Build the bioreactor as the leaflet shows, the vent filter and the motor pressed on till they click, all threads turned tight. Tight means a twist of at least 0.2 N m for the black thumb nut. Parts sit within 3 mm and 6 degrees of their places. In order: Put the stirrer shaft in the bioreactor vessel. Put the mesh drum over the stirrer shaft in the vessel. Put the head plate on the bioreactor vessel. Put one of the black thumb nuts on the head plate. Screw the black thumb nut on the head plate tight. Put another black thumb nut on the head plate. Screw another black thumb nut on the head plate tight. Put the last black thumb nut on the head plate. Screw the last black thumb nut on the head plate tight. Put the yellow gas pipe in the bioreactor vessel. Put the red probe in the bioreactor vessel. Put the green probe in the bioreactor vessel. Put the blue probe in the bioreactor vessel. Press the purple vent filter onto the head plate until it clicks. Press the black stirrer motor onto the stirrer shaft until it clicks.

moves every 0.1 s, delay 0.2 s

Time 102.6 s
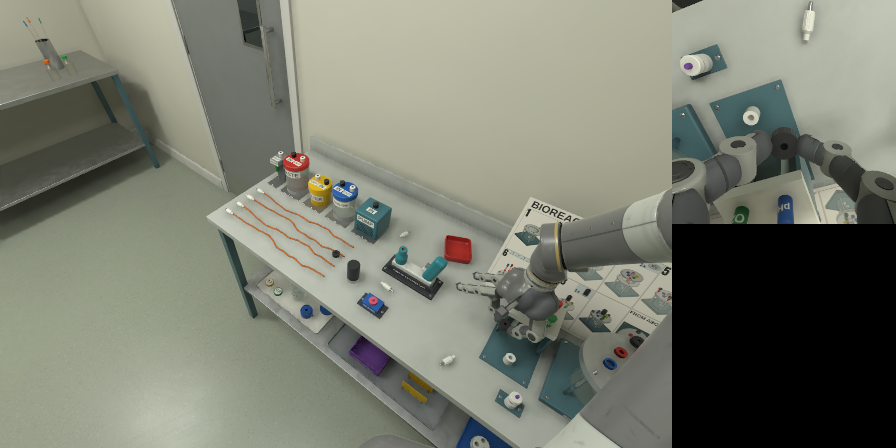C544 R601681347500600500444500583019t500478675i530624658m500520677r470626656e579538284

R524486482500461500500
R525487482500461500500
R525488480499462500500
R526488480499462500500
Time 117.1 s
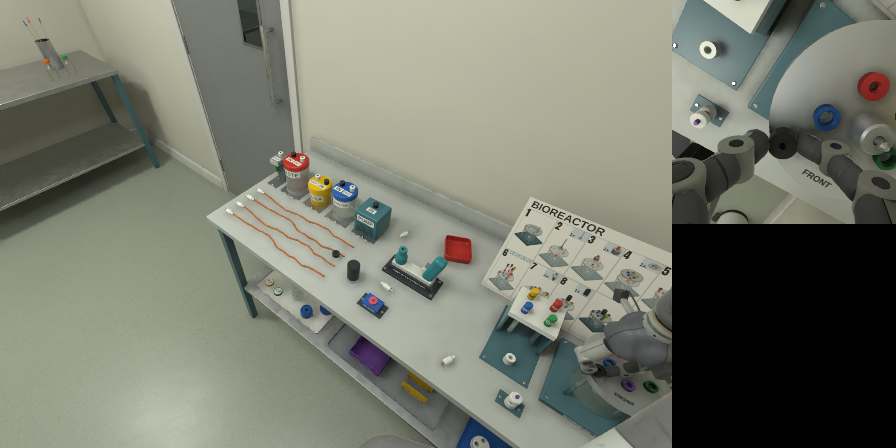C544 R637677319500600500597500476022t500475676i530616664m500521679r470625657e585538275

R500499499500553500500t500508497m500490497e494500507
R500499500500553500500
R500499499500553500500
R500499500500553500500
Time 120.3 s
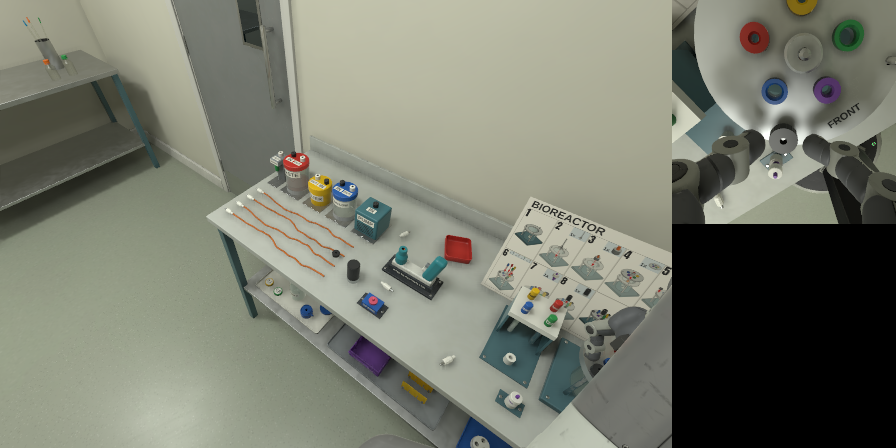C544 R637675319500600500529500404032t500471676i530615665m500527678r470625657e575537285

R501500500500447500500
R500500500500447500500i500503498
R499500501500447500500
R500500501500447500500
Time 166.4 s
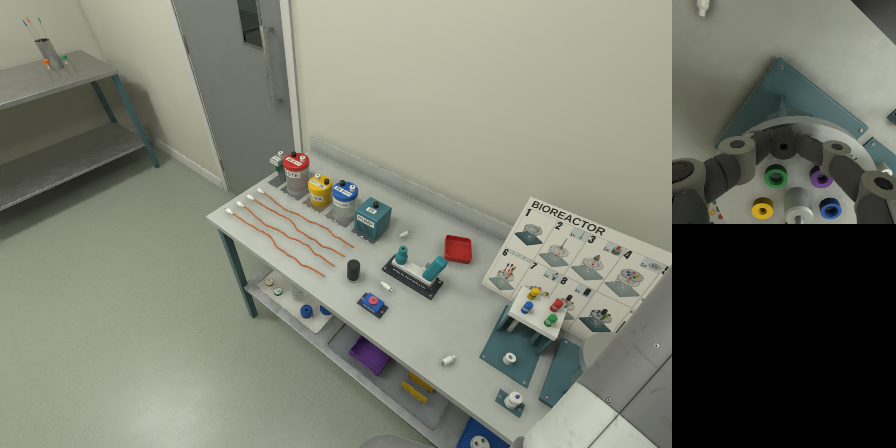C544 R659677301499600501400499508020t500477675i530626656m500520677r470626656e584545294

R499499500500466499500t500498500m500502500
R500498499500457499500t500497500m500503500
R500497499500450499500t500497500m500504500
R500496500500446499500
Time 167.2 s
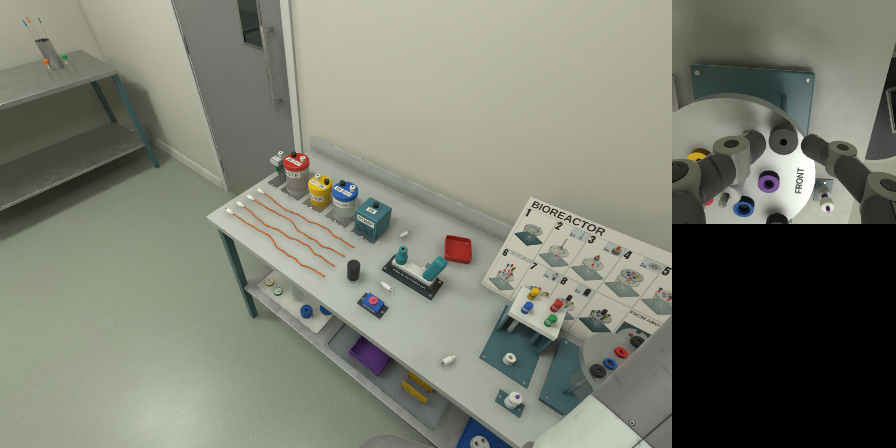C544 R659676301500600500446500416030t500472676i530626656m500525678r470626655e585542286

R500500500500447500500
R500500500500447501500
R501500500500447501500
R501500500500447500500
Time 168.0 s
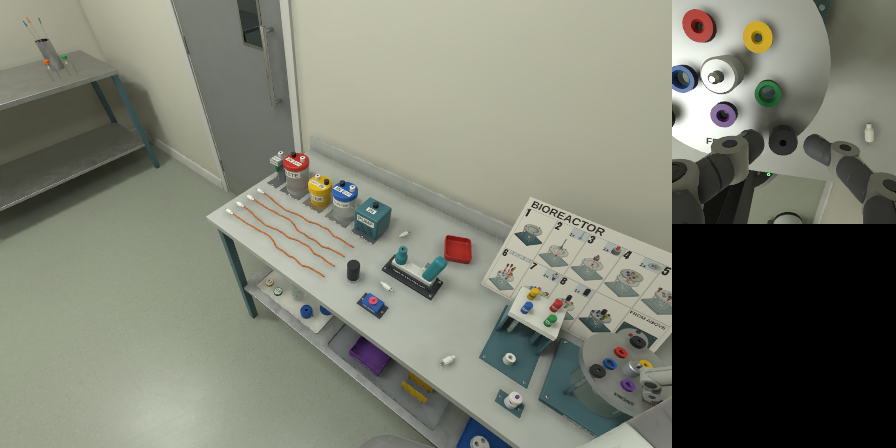C544 R659675301500600500590500456033t500471676i530625656m500527678r470625657e591540273

R500500500500447500500
R500500500500447500500
R500500500500447500500
R500500500500447500500
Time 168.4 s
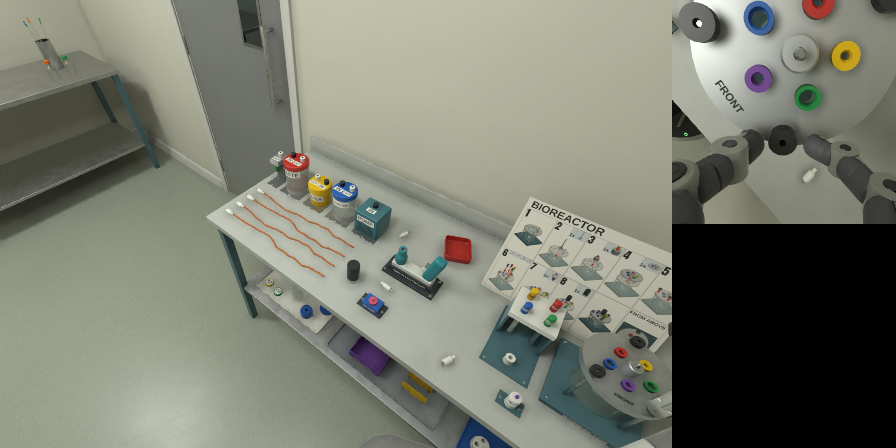C544 R659675301500600500593500537033t500471676i530625656m500527678r470625657e593541267

R499500500500447501500
R499500500500447501500e507503485
R500500500500447500500
R500500500500447500500
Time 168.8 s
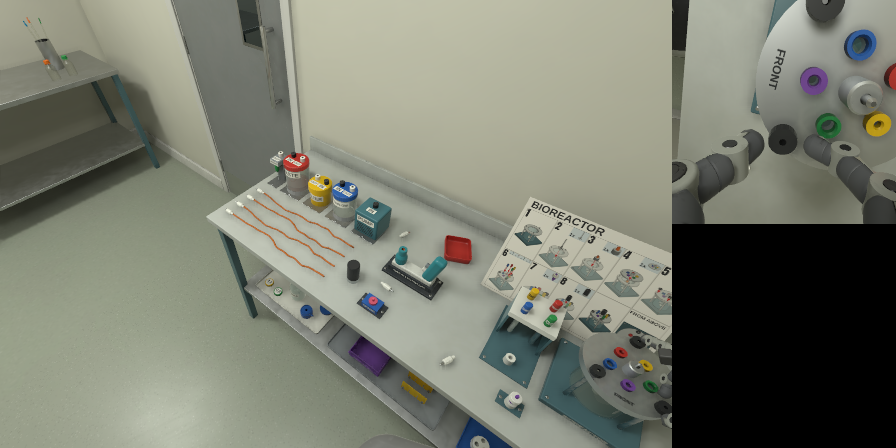C544 R659675301500600500536500593033t500471676i530625656m500527678r470625657e596541262

R499500500500447500500
R499500500500447500500
R499500500500447500500
R500500500500447500500e508505484
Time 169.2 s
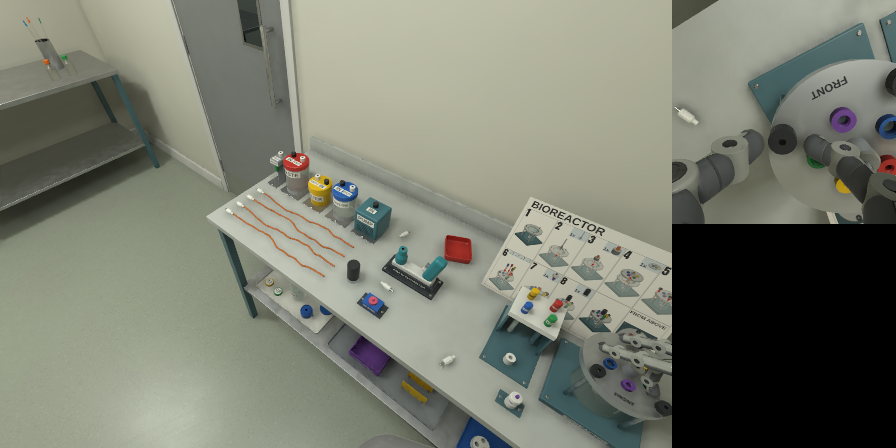C544 R659675301500600500446500584033t500471676i530625656m500527678r470625657e599543254

R500501500500447500500
R500502499500448500500e510508482
R500503499500451500500
R501502500500462500500
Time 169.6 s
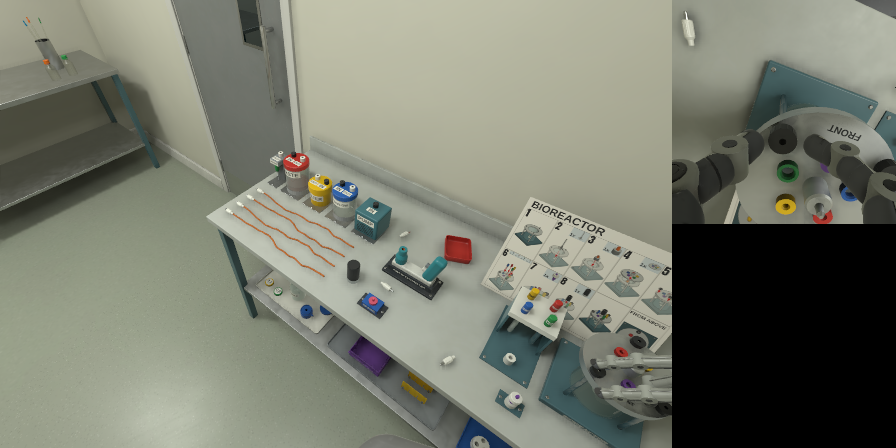C544 R659675301500600500404500527033t500471676i530625656m500527678r470625657e602544249

R500502500500474500500
R499502500500479500500e508507488
R499502500500479500500e511512481
R500502499500479501500e516519473
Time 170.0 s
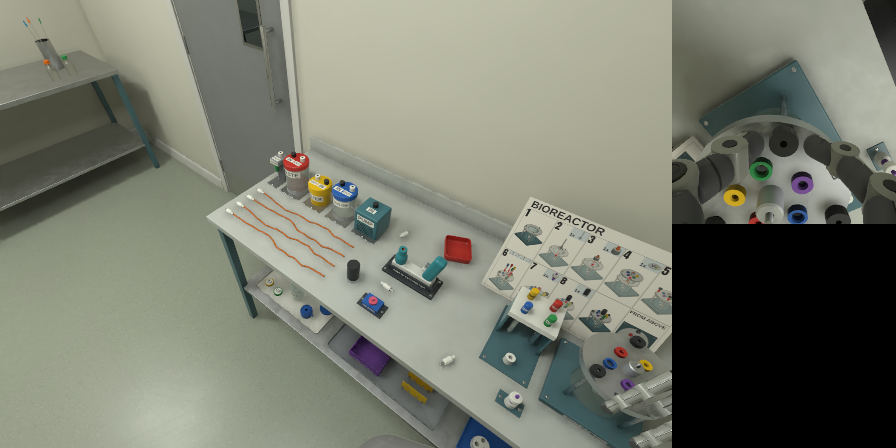C544 R659676301500600500407500464033t500471676i530625656m500527678r470625657e606548242

R500501500500486501500e515519475
R501500500
hold
hold
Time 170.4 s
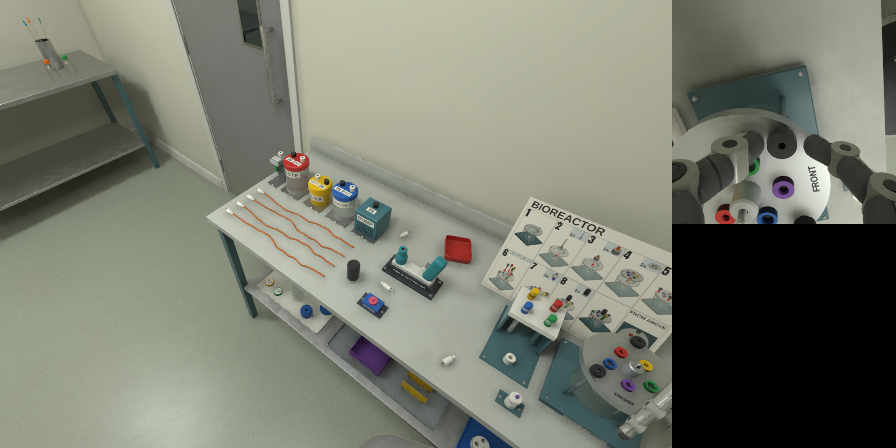C544 R659677301499600500419500442033t500471676i530625656m500527678r470625657e611554234

Rt500507500m500491500
hold
hold
Rt500504500m500496500
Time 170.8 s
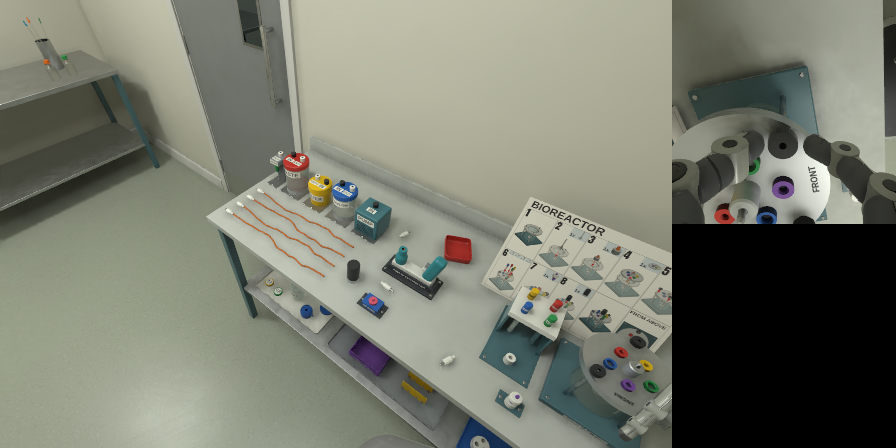C544 R659677301500600500419500442027t500473676i530625656m500524678r470625657e611554233

Rt500506500m500494500
Rt500507499m500492499
Rt500509498m500490498
Rt500510497m500488496
Rt500510496m500487495
Rt500511495m500486494
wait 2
R499500500500522499500
R499500500500544499500e488484522
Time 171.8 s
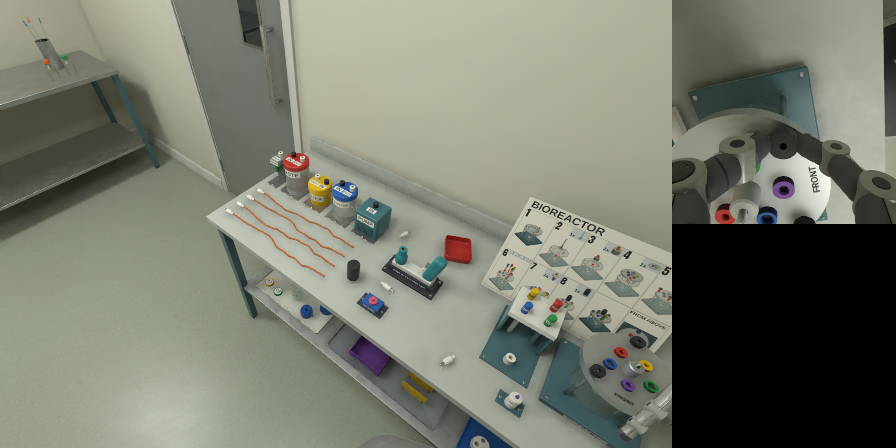C544 R659677301500600500419500442020t500476676i530625656m500520679r470625657e611554233

R499500500500551500500e484481530
R500499501500552500500t500501500m500498500
R500499500500552500500t500502500m500497500
R500499500500553500500t500504500m500496499
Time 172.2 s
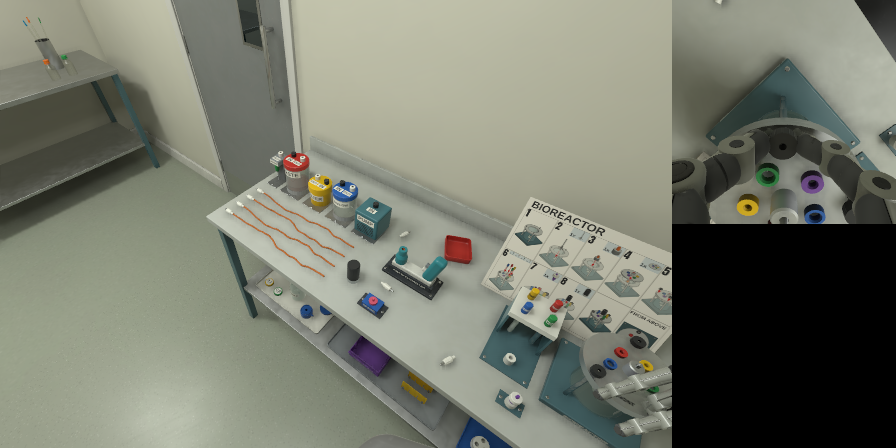C544 R659677301500600500400500501021t500476676i530625656m500520678r470625657e607549241

R500500500500553500500t500506499m500493498
R500500501500553499500t500508498m500491497
R500500501500554500500t500509497m500489496
R500500501500553500500e495496513
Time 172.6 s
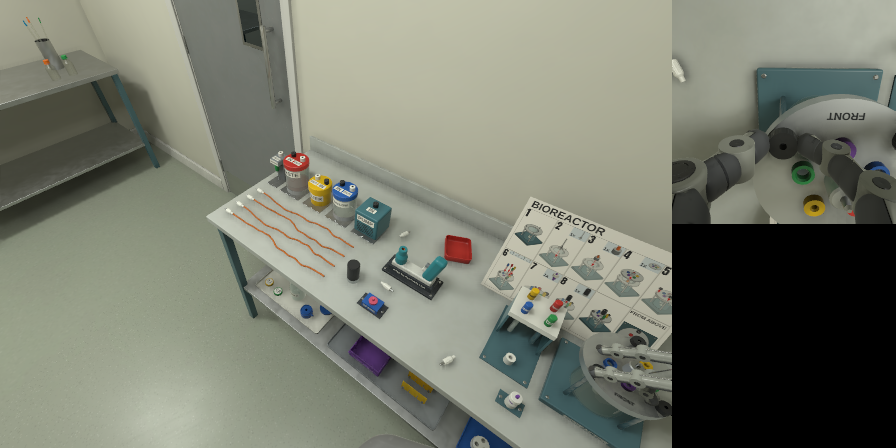C544 R659677301500600500441500581022t500476677i530625656m500521679r470625657e602545250

R500500500500553500500
R501500500500553500500t500502499m500498499
R501499500500553500500m500496499
R500499500500554500500t500503498m500494498
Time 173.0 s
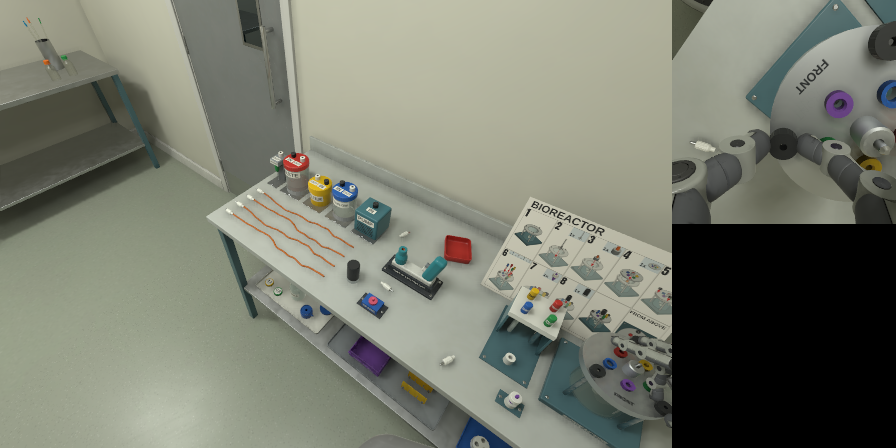C544 R659677301500600500509500600021t500476676i530625656m500521679r470625657e600543255

R500500500500553500500t500505497m500492497e494498512
R500500500499553500500t500507497m500490497
R500499500499553500500t500508497m500489496
R500499500500553500500
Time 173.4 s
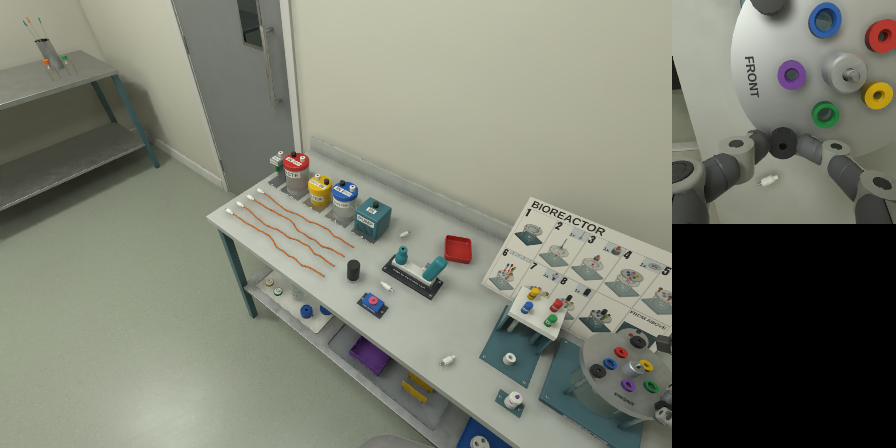C544 R659677301500600500586500551021t500476675i530625656m500520678r470625657e597542263

R500499500500554499500
R500499500500553499500e494498510
R500499500500553500500
R500499500500553500500
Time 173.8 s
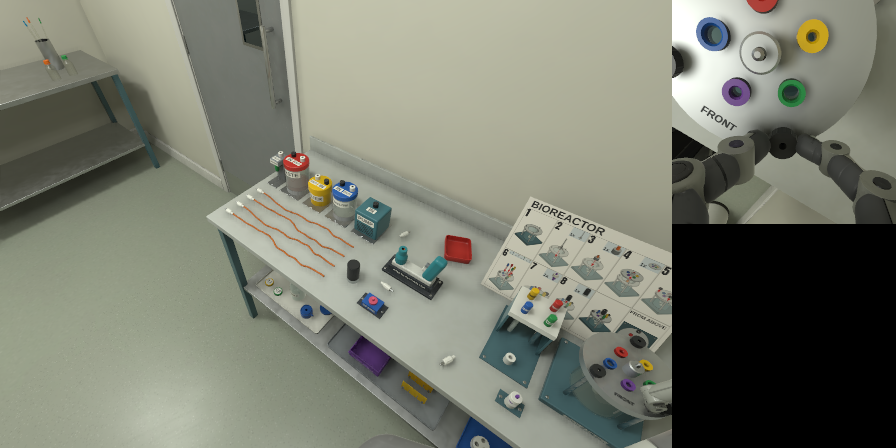C544 R659677301500600500598500481020t500476675i530625656m500520678r470625657e594541267

R499499500500553500500t500502500m500498500
R499499500500553500500t500503501m500497500
R500499500500553500500t500504501m500496500
R500500500500553500500t500506500m500493498e495501512
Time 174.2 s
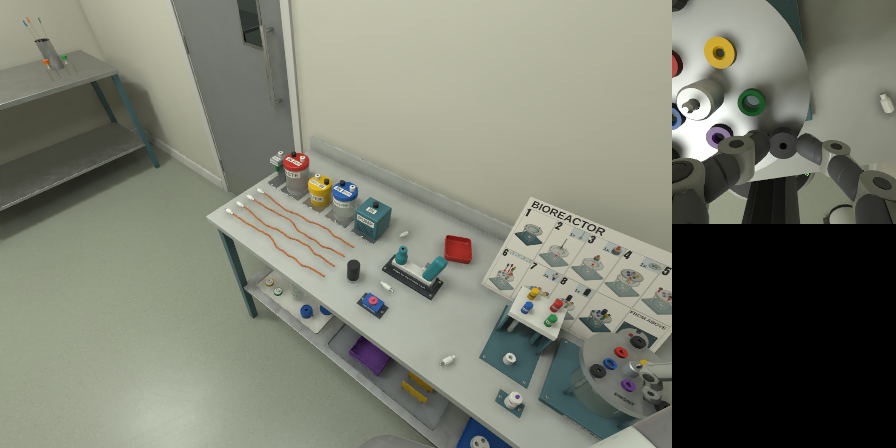C544 R659677301500600500552500415022t500476676i530625656m500521679r470625657e592541272

R499500500500554500500t500507499m500491497
R499500500499554500500t500507498m500489496
R499501500499555500500
R499500500500556500500e494502514
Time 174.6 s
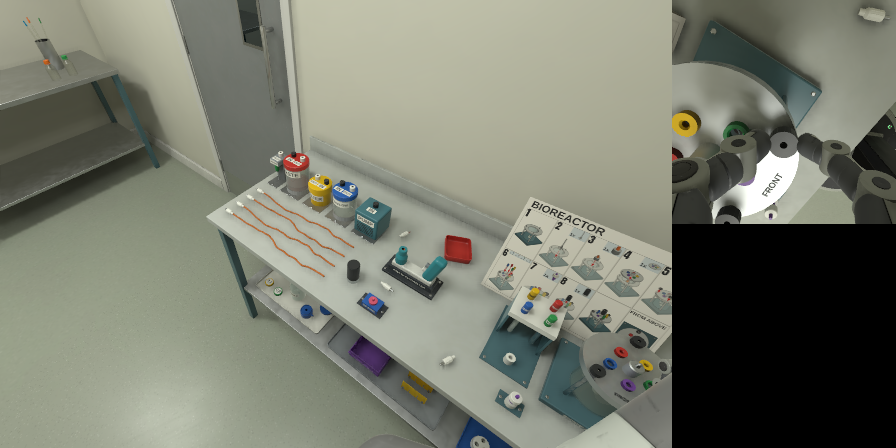C544 R659677301500600500462500408021t500477677i530625656m500521679r470625657e588541281

R499500500500556500500
R499500500500548500500t500501497m500497498
R499500501499533500500t500501496m500495497
R500500500500524500500t500502495m500493497
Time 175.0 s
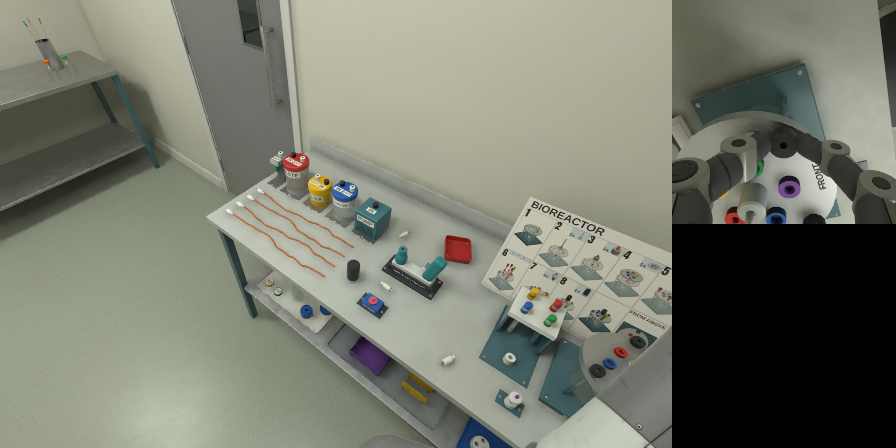C544 R659677301500600500409500458020t500477677i530625656m500520679r470625657e586542286

R500499500500521500500t500505496m500492497
R500499500500521500500t500507497m500491497
R500499500500518500500t500509500m500490498e494505515
R500499500500509500500
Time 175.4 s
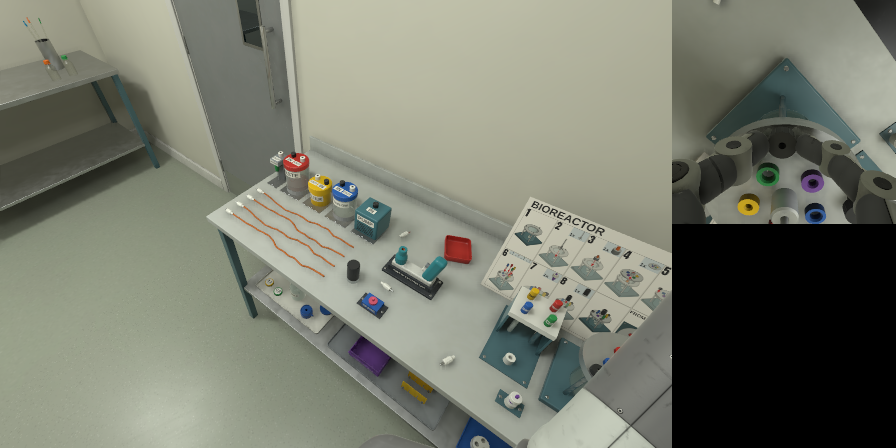C544 R659677301500600500400500496021t500475674i530625656m500520678r470625657e584544290

hold
Rt500502501m500498499
Rt500503501m500496498
Rt500502501m500497499
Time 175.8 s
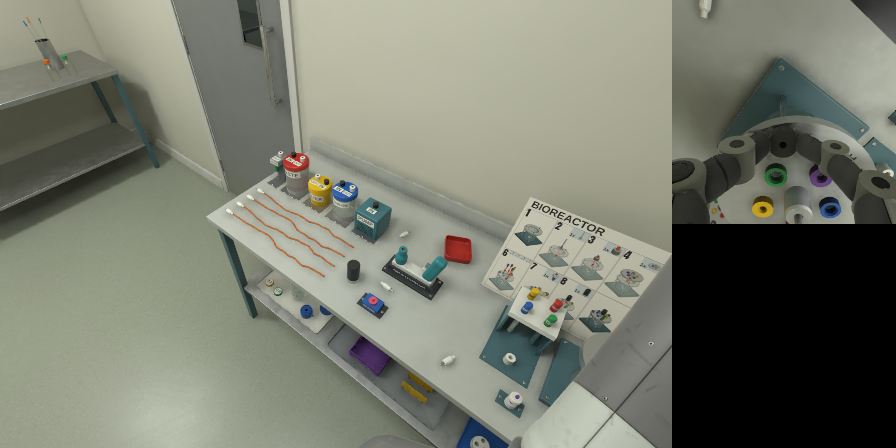C544 R659677301500600500400500509021t500476676i530625656m500520679r470625657e583545294

R500500500t500501499m500499500e498502504
R500499500500494500500t500499499m500501500e497502506
R500499500500478500500t500498499m500502500
R499499500500464500500t500496499m500503500
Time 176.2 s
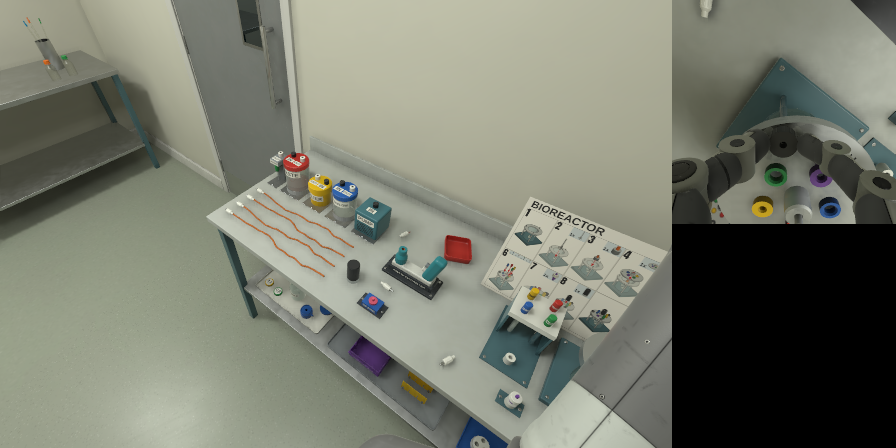C544 R659677301500600500400500505023t500475677i530625656m500522679r470625657e582545295

R500498499500456500500t500494499m500507499
R500497500500450500500t500494499
R501497500500446500500t500498500m500504499
R501497499500444500500m500501500
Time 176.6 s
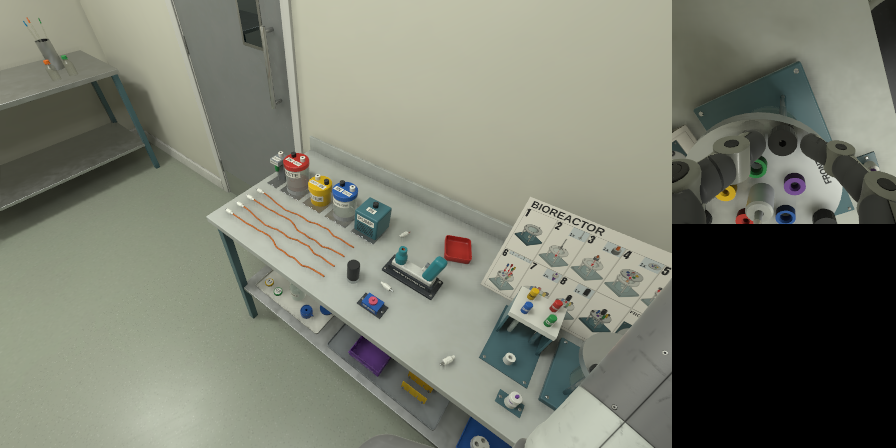C544 R659676301500600500413500451032t500471676i530625656m500526679r470625657e584544291

R500497499500445500500
R500498500500446500500
R500500500500446500500
R501500500500447500500
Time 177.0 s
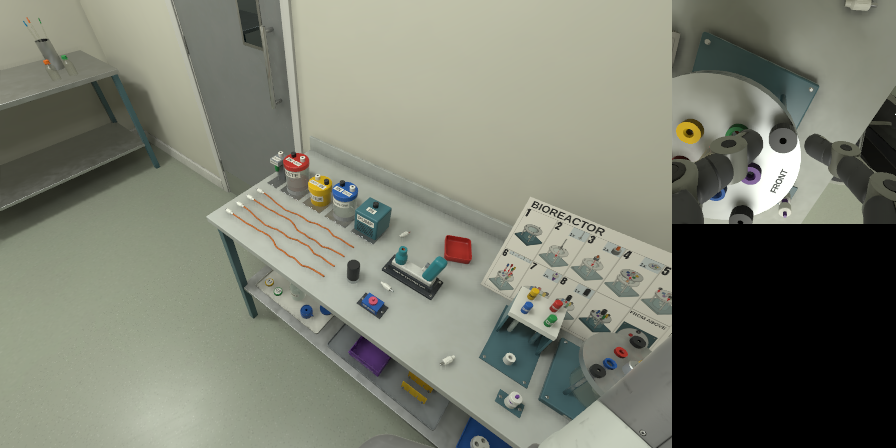C544 R659675301500600500491500400035t500470676i530625656m500528678r470625657e586541282

R501500500500447501500e508499483
R500500500500447501500
R500500500501447500500
R500499501501447500500
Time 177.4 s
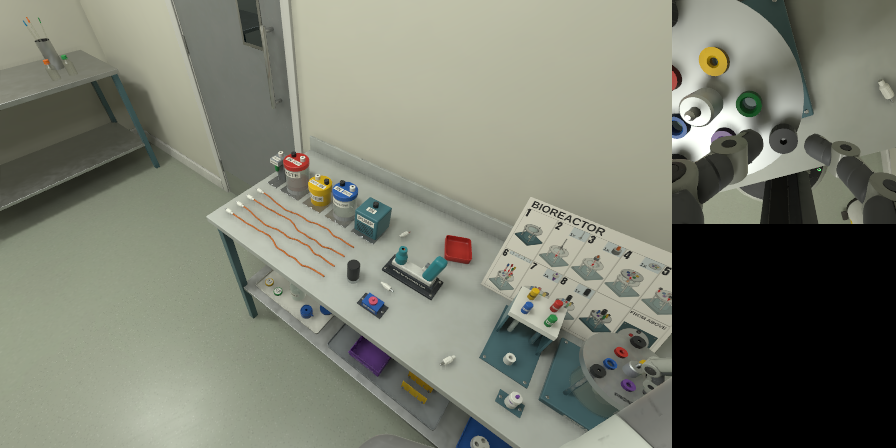C544 R659675301500600499559499420035t500470676i530625656m500528678r470625657e589541277

R500499500500447500500
R500500500500447500500i500499500
R499501500500447501500
R500500500500447501500
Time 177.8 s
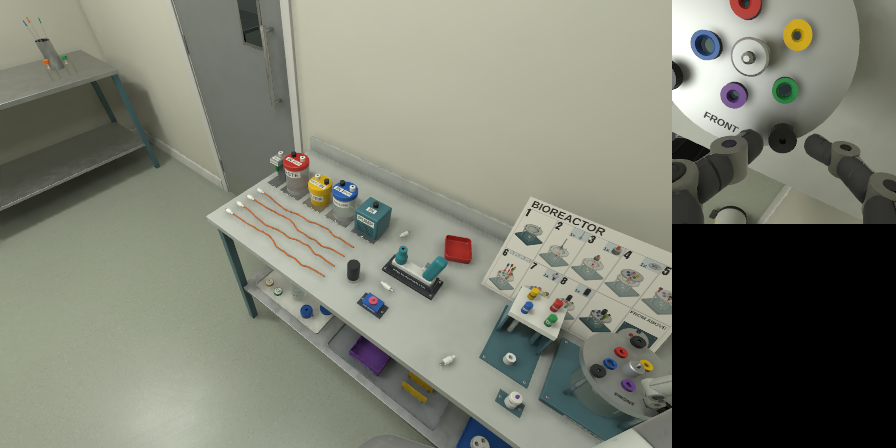C544 R659675301500600500599500490035t500470676i530625657m500528678r470625657e591540271

R500500500500447500500e507501485
R500500500500447500500i500501500
R499500500500447500500
R499500501500447500500
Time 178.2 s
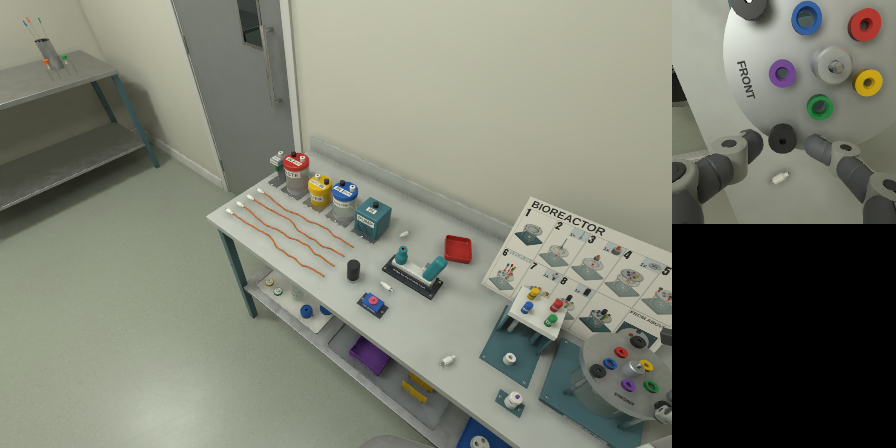C544 R659675301500600500568500574035t500470676i530625656m500528678r470625657e595541264

R500500501500447500500
R500500500500447500500
R500500499500447501500
R499500500500447501500
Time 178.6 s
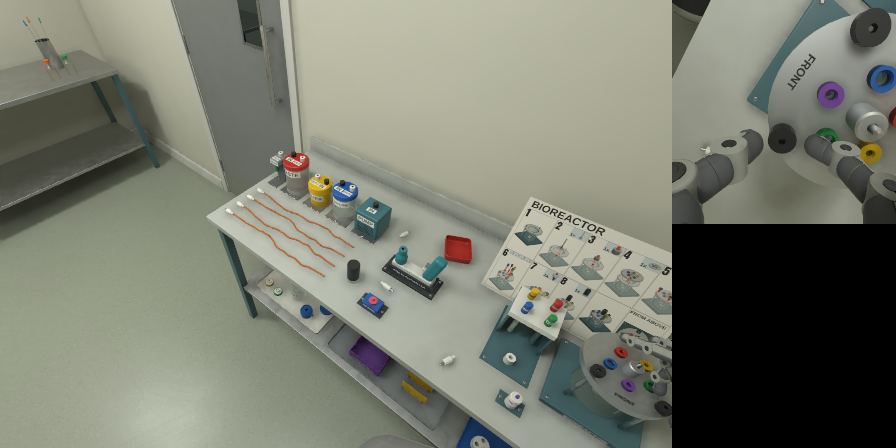C544 R659675301500600500491500600035t500470676i530625657m500528678r470625657e597541259

R500500500500447500500e508504484
R500500499500446500500
R500500499500446500500
R500501500500448500500
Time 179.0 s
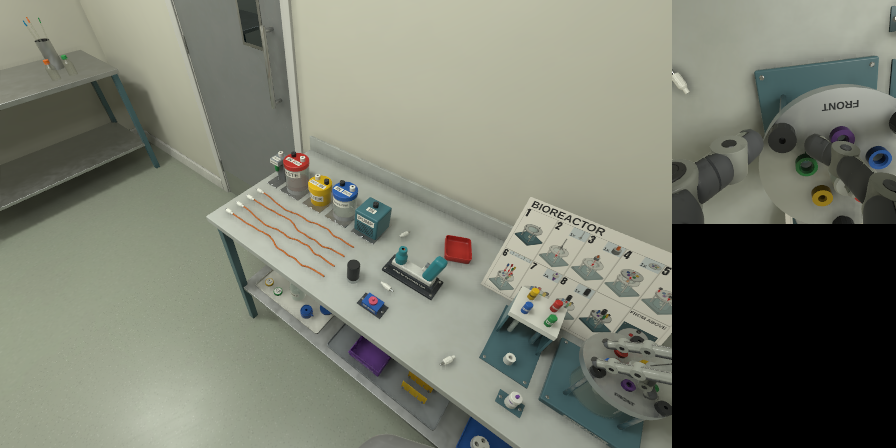C544 R659675301500600500427500568035t500470676i530625657m500528678r470625657e599543254

R499503500500450500500e510508482
R500504500500454500500
R501502499500467500500
R500501500500479501500
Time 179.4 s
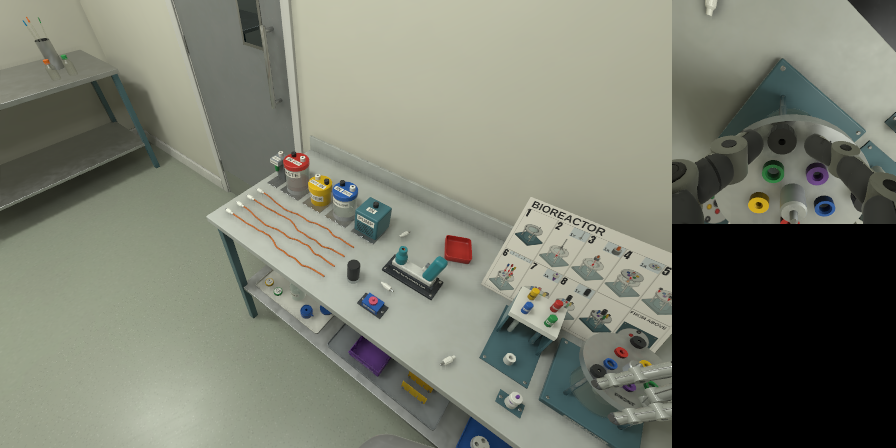C544 R659676301500600500400500495035t500470676i530625657m500528678r470625657e603545247

R499501501500483501500
R500502500500484500500
R500502500500484500500e507507487
R499502500500483500500e515517473
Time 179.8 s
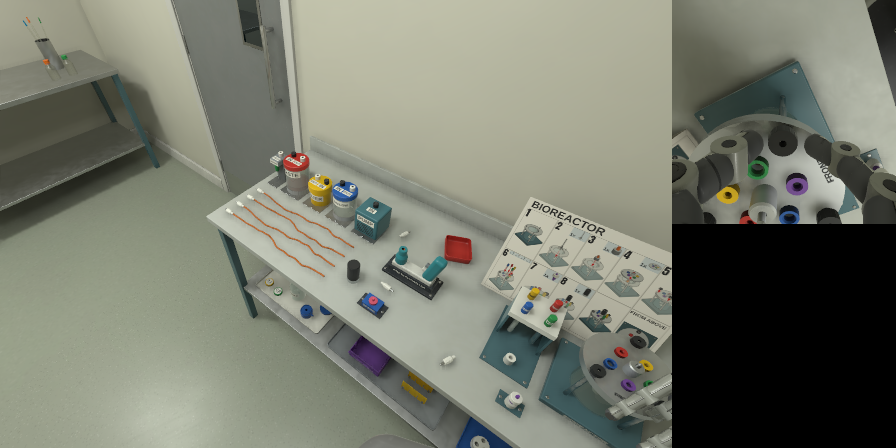C544 R659676301500600500408500461035t500470676i530625657m500528678r470625657e605547244

R500501499500487500500e517521468
R501500499
R500500500500499500500
R499500501
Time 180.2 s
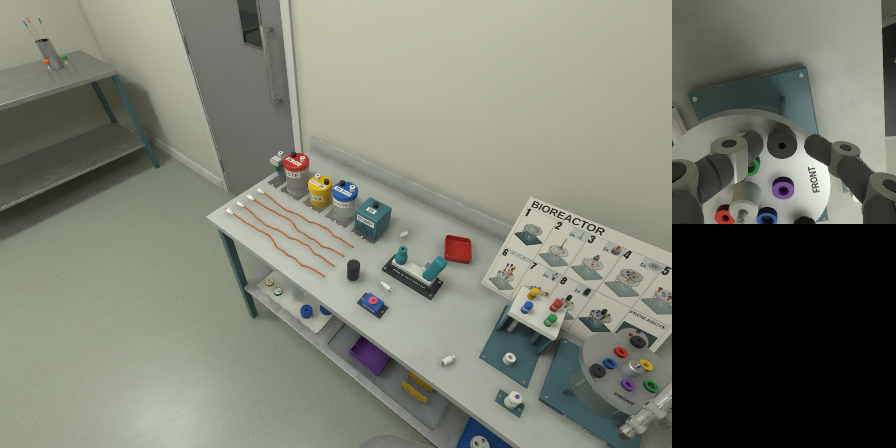C544 R659677301500600500419500442035t500470676i530625657m500528678r470625657e611554234

hold
Rt500507500m500490500
hold
Rm500492500
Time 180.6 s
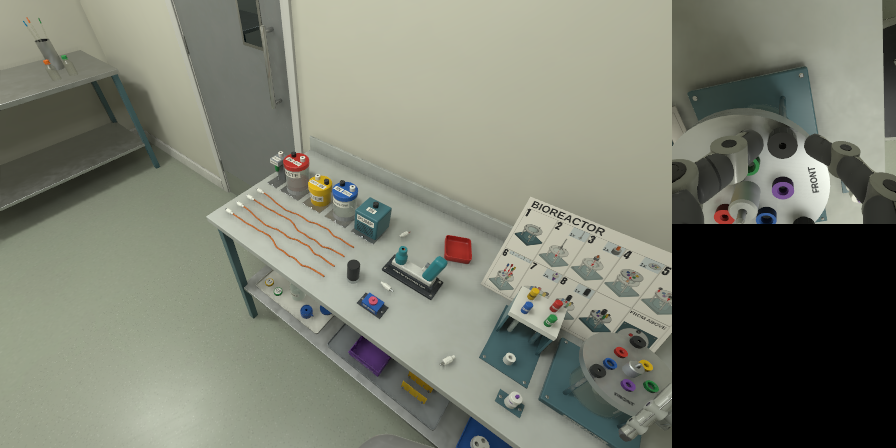C544 R659677301500600500419500442035t500470676i530625657m500528678r470625657e611554234

Rt500504500
Rt500506500m500495499
Rt500508499m500493498
Rt500509498m500492497
Rt500510497m500490496
Rt500510496m500488495
Rt500510495m500487495
hold
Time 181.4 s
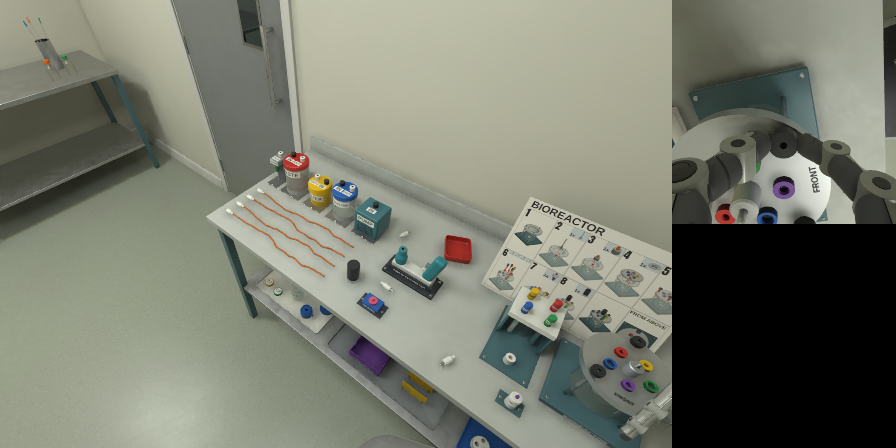C544 R659677301500600500419500442020t500477677i530625657m500520679r470625657e611554233

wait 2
R499499500500522500500
R499500500500544500500e488485520
R499499501500551499500e484480529
R500499501500552499500
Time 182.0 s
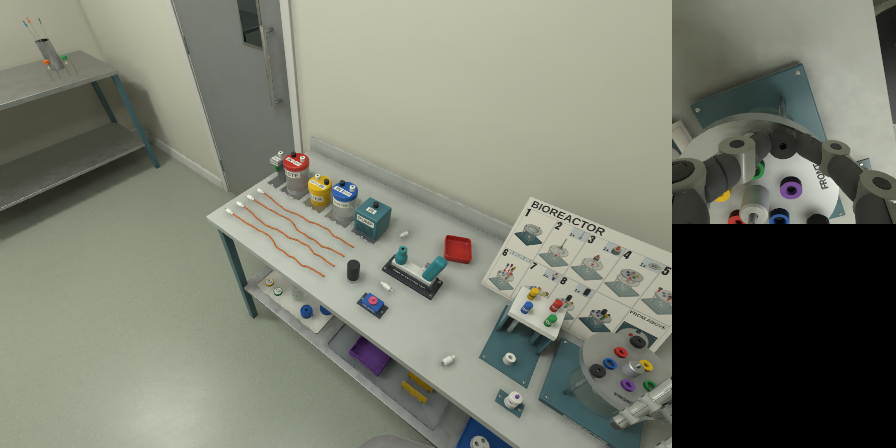C544 R659677301499600500404499471020t500477676i530625657m500520678r470625657e609551238

R500499500500552500500
R500499500500553500500
R500499501500554499500
R500499500500554499500
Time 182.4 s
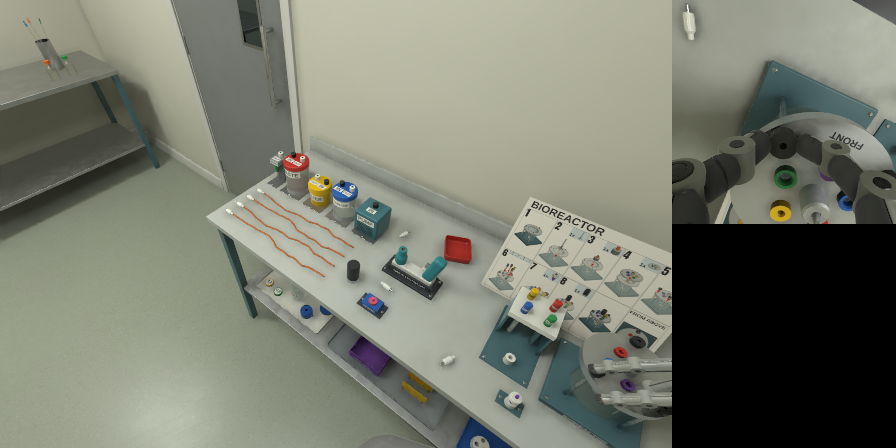C544 R659677301500600500408500540020t500477675i530625657m500520678r470625657e605547245

R500499500500553500500
R500499501500553500500
R500499500500553500500
R500499500500553500500
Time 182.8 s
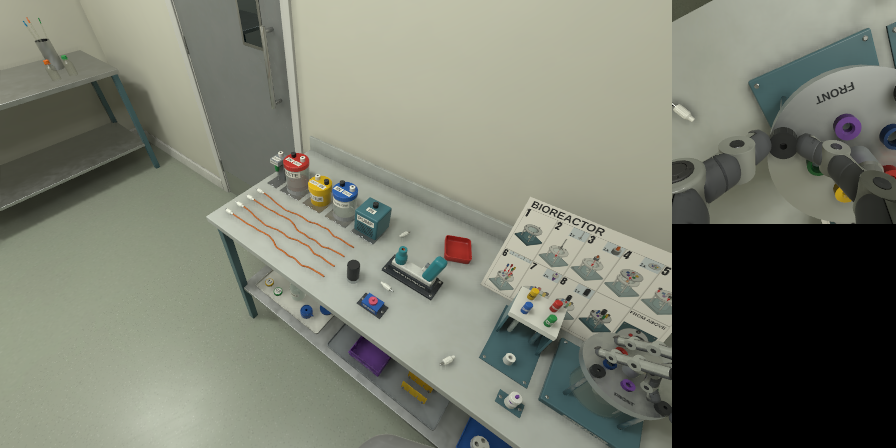C544 R659677301500600500469500595020t500477675i530625657m500520678r470625657e602545252

R500499501500553500500e493497511
R500499500500553499500
R500499500499553500500
R500499500499553500500
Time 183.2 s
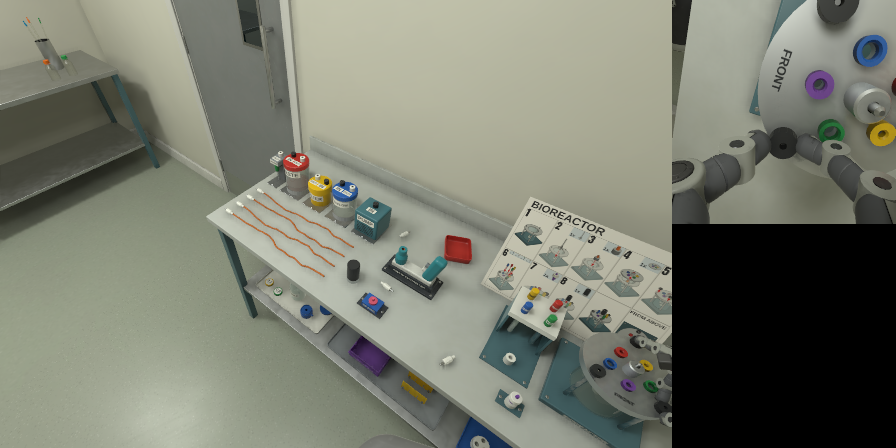C544 R659677301500600500549500587020t500477675i530625657m500520678r470625657e599543258

R500499500500553500500
R500498500500553499500e495498510
R500499500500554500500
R500499500500554500500
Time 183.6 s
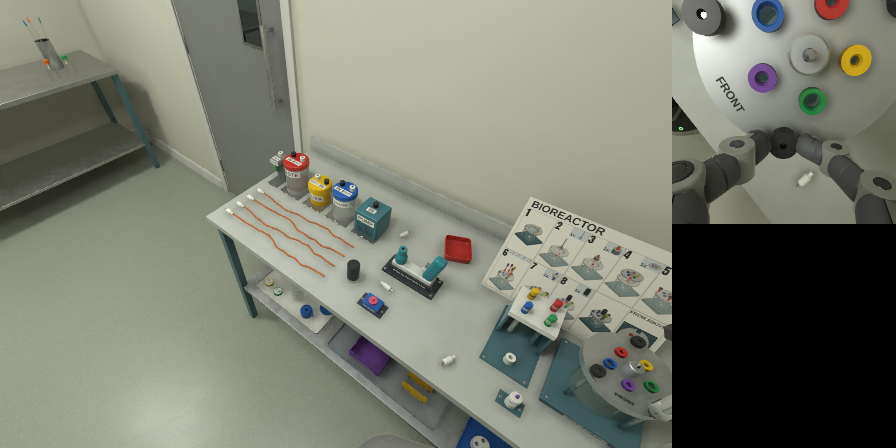C544 R659677301500600500599500513020t500477675i530625657m500520678r470625657e596541265

R500499500500553500500
R500499500500553500500
R500499500500553500500
R500499500500553500500
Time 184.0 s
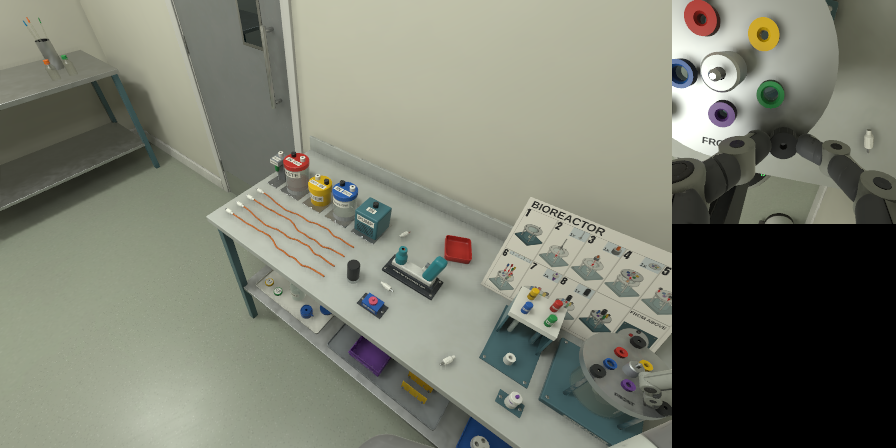C544 R659677301500600500582500443020t500477675i530625657m500520678r470625657e594541269

R499498500500553500500e494500511
R499499500499553500500
R500499500499553500500
R500499500500554500500
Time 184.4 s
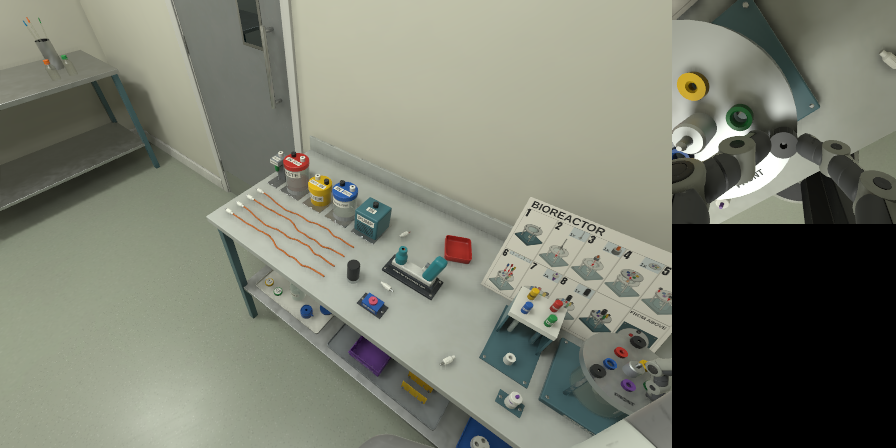C544 R659677301500600500513500401020t500477675i530625657m500520678r470625657e591541275

R499499500500555500500
R499498500500556500500e493501513
R499498500500556500500
R499499500500548500500
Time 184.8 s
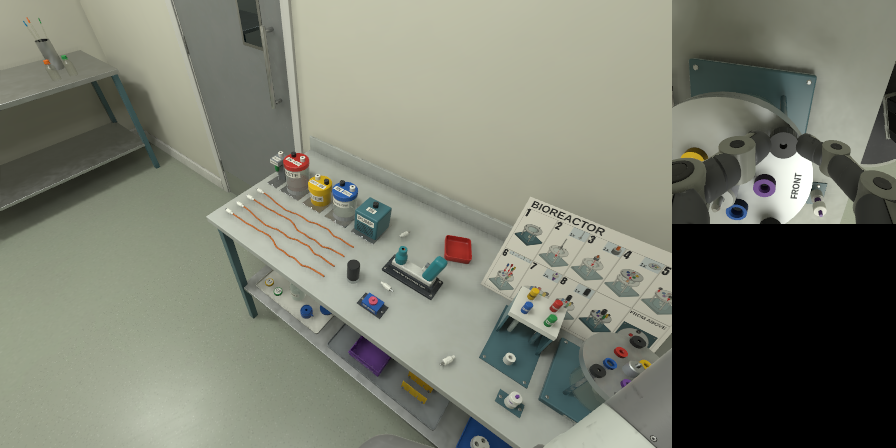C544 R659677301500600500434500425020t500477675i530625657m500520678r470625657e588542283

R499499501499533500500
R499498500499524500500
R499498500500521499500
R499499500500521499500
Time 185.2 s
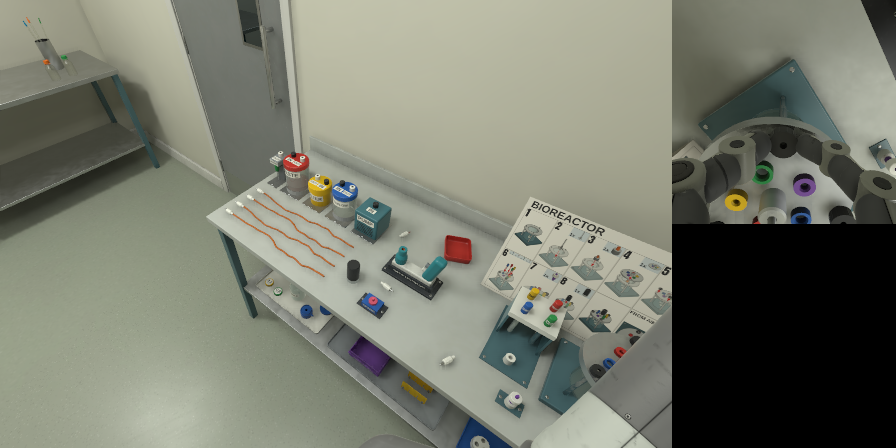C544 R659677301500600500402500479020t500477675i530625657m500520678r470625657e585543289

R499499500500518500500e494505515
R500498500500509500500
hold
hold
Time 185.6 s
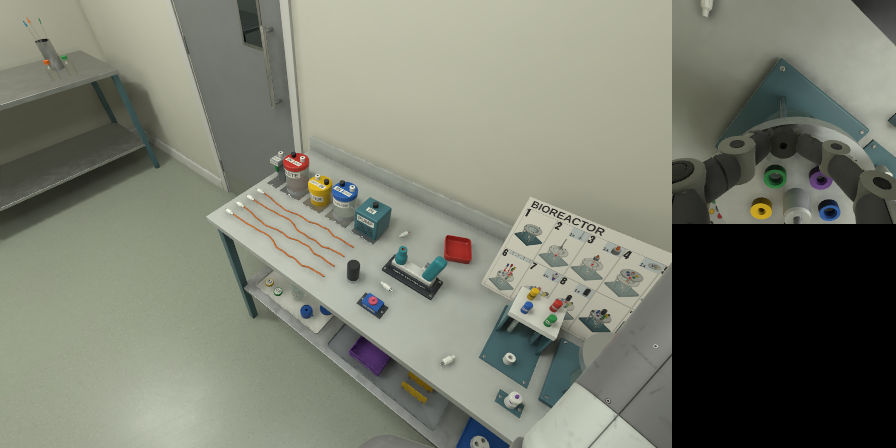C544 R659677301500600500400500508020t500477675i530625657m500520678r470625657e583545293

hold
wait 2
R499497501
hold
hold
